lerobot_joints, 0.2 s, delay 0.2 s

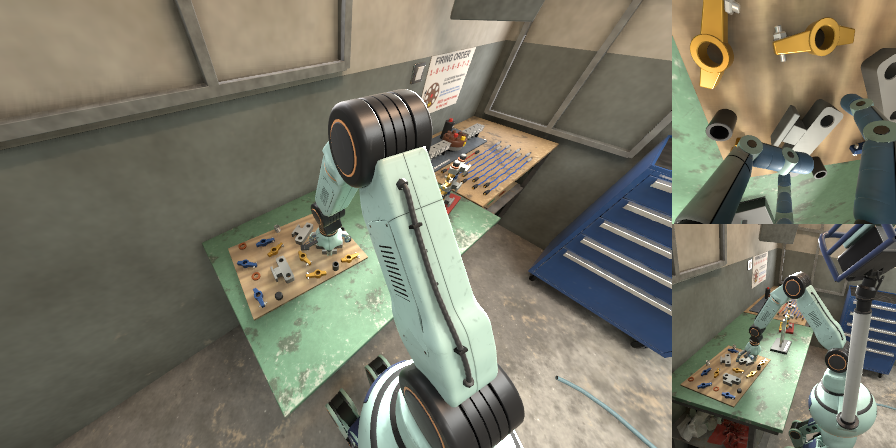R joints 12 29 115 -9 17 32, 451 -123 39, 16 -12 -98, 80 -56 20, 101, tips 0 23 113, 66 39 146, -66 39 146. Torso joints 241. Base. Head -37 47. Camera 38 161 709, 55 -42 -73, -61 -80 0
{"j1.pos": 12.0, "j2.pos": 29.0, "j3.pos": 114.6, "j4.pos": -9.2, "j5.pos": 16.9, "j6.pos": 32.0, "grip.pos": 71, "thumb_x.pos": 0.0, "thumb_y.pos": 23.1, "thumb_z.pos": 113.4, "index_x.pos": 66.1, "index_y.pos": 38.5, "index_z.pos": 146.4, "middle_x.pos": -65.8, "middle_y.pos": 38.6, "middle_z.pos": 146.5, "t1.pos": 241.2, "forward.pos": 0.0, "left.pos": 0.0, "turn_left.pos": 0.0, "pan.pos": -37.3, "tilt.pos": 46.7}

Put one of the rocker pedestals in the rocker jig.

{"j1.pos": 12.0, "j2.pos": 31.0, "j3.pos": 114.4, "j4.pos": -10.1, "j5.pos": 14.9, "j6.pos": 32.7, "grip.pos": 73, "thumb_x.pos": 0.0, "thumb_y.pos": 27.5, "thumb_z.pos": 104.0, "index_x.pos": 65.8, "index_y.pos": 38.7, "index_z.pos": 146.4, "middle_x.pos": -65.8, "middle_y.pos": 38.7, "middle_z.pos": 146.4, "t1.pos": 241.2, "forward.pos": 0.0, "left.pos": 0.0, "turn_left.pos": 0.0, "pan.pos": -37.3, "tilt.pos": 46.7}
